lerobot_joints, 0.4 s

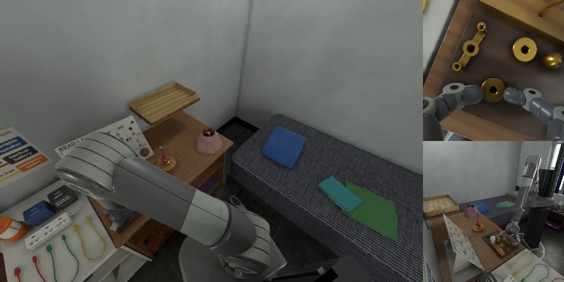R joints -51 47 -5 113 -4 1 98, 463 403 781, 26 19 -95, 68 -73 4, 28, tips 0 -27 158, 30 118 163, 0 24 159, -30 120 161. Torso joints 780. Base. Camera 12 122 1650, 62 -29 -73, -43 -90 0
{"j1.pos": -50.6, "j2.pos": 47.5, "j3.pos": -4.7, "j4.pos": 112.9, "j5.pos": -3.9, "j6.pos": 1.3, "j7.pos": 97.7, "grip.pos": 18, "thumb_x.pos": 0.0, "thumb_y.pos": -26.7, "thumb_z.pos": 157.5, "index_x.pos": 30.3, "index_y.pos": 118.3, "index_z.pos": 162.5, "middle_x.pos": 0.0, "middle_y.pos": 24.2, "middle_z.pos": 159.3, "ring_x.pos": -30.3, "ring_y.pos": 120.4, "ring_z.pos": 160.8, "t1.pos": 780.4, "forward.pos": 0.0, "left.pos": 0.0, "turn_left.pos": 0.0}

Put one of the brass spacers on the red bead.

{"j1.pos": -50.5, "j2.pos": 47.2, "j3.pos": -4.6, "j4.pos": 113.1, "j5.pos": -3.9, "j6.pos": 1.4, "j7.pos": 97.6, "grip.pos": 8, "thumb_x.pos": 0.0, "thumb_y.pos": -20.6, "thumb_z.pos": 155.6, "index_x.pos": 30.3, "index_y.pos": 105.4, "index_z.pos": 171.2, "middle_x.pos": 0.0, "middle_y.pos": 15.2, "middle_z.pos": 156.5, "ring_x.pos": -30.3, "ring_y.pos": 111.2, "ring_z.pos": 167.7, "t1.pos": 780.3, "forward.pos": 0.1, "left.pos": 0.0, "turn_left.pos": 0.0}
